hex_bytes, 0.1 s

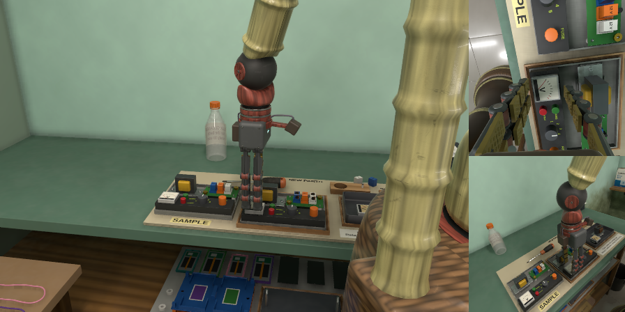R 42 417 810, 0 100 0, 26 0 97, 50. Base. Camera 1375, 0 37 93, 100 1 0

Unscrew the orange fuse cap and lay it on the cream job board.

7B18137AA7F77FAA6ED06800800800
